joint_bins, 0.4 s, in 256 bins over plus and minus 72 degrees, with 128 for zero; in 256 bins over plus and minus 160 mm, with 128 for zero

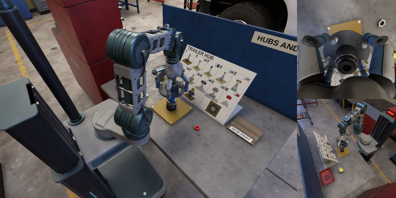R joints 64 -85 1 115 0 64 -16, 426 -37 175, 0 0 -100, 80 60 0, 130, tips 0 -74 158, 75 0 158, 0 75 158, -74 0 158. Torso joints 554. Base. Camera -17 -520 742, 37 61 -70, 81 -58 -8

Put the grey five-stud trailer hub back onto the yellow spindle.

128 128 135 136 128 113 128 183 128 128 128 128 128 128 128 128 128 128 128 128 128 128 128 128
